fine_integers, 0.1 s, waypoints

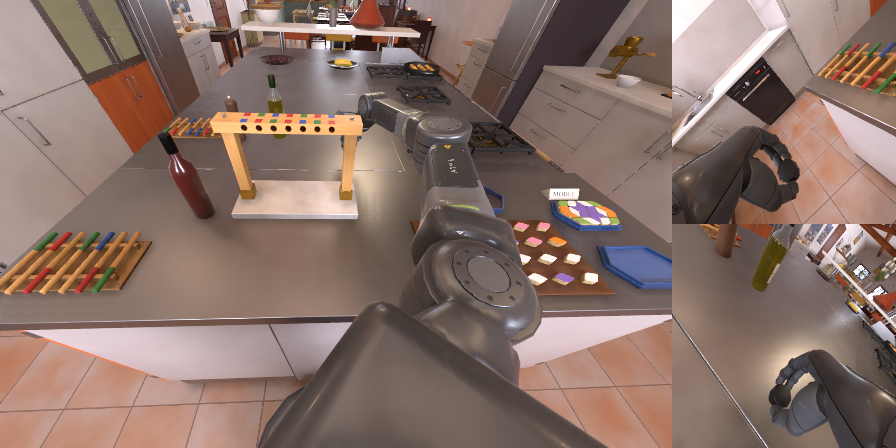R 510 -728 63, 0 0 -100, 87 -50 0, 26, tips 15 26 124, 24 67 125, 6 68 125, -10 42 57, -22 41 52. L 396 239 142, 0 0 -100, -87 -50 0, 27, tips 16 -26 124, 23 -69 126, 6 -67 125, -10 -43 56, -22 -41 51. Base. Head -51 45. Camera 65 -65 496, 41 -55 -73, -78 -62 4
50978,-72809,6303,27150,15720,1,2644,1512,2593,12410,2441,6693,12507,629,6780,12494,-1029,4156,5697,-2155,4084,5167,39636,23854,14154,-27198,15685,62,2700,1572,-2560,12443,2314,-6857,12551,589,-6662,12466,-1003,-4316,5616,-2178,-4146,5071,0,0,0,-8976,7858

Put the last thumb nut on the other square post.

50860,-72814,6701,27157,15719,-7,1237,1608,3820,12109,2258,6059,12350,609,6160,12303,-960,4109,5724,-2075,3988,5220,39649,23803,14163,-27181,15682,-30,1256,1581,-3449,12248,2283,-6315,12428,589,-6378,12411,-1026,-4262,5581,-2123,-4105,5158,-35,0,-1,-8936,7858
